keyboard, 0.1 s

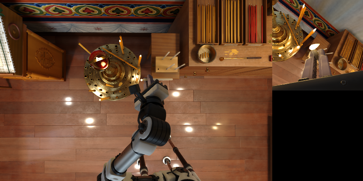R 56 581 44, 0 76 65, 62 -51 59, 7. Base. Camera 1173, 2 100 1, 100 -2 0

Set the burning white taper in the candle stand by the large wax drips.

> a14 r13 s16 e4 j3 x7
